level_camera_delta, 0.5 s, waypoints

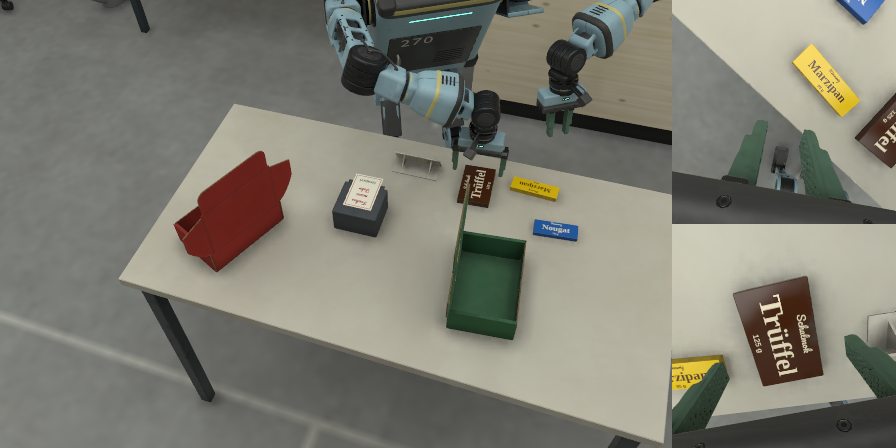R 277 1361 1237, 0 100 0, -96 0 28, 110. L 484 1293 1294, 4 98 -19, -98 0 -18, 32. Base. Camera 1445, -6 78 62, 100 7 0

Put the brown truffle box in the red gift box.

R498536489500500500500 L500500500 B500500500
